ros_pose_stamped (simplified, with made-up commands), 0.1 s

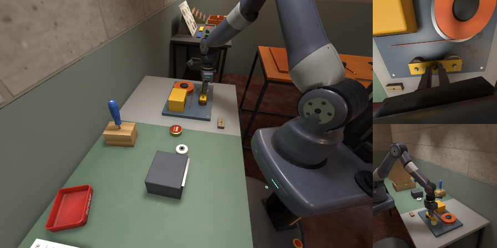R 248 -457 71, 0 1 -100, -13 -99 -1, 18. Base. Camera 485 276 534, -15 -72 -68, -98 17 3
pose: {position: {x: 0.2481, y: -0.4567, z: 0.0713}, orientation: {x: -0.998, y: 0.067, z: -0.002, w: 0.003}}
gripper: {position: 0.0182}
base: {forward: 0.0000, left: 0.0000, turn_left: 0.000}

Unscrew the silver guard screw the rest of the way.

pose: {position: {x: 0.2481, y: -0.4571, z: 0.0708}, orientation: {x: -0.954, y: 0.299, z: 0.001, w: 0.003}}
